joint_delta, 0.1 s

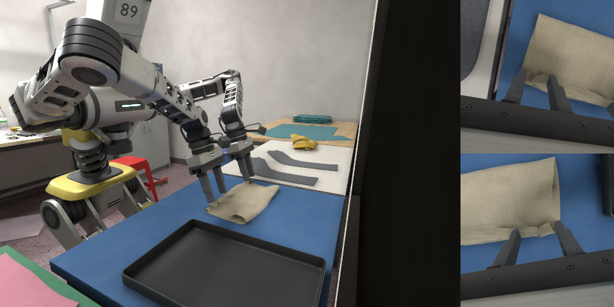R joints 112 14 -119 112 -97 64 -79, 416 -28 43, 31 -2 -95, -5 -100 0, 56. L joints 111 39 -121 116 -102 62 -103, 451 145 42, 31 -2 -95, -5 -100 0, 35. Torso joints 299. Base. Camera 692 -574 319, -38 89 -26, 92 39 0

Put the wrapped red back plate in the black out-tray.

R512492532463558522455500 L535530520492571533441500 B500500500
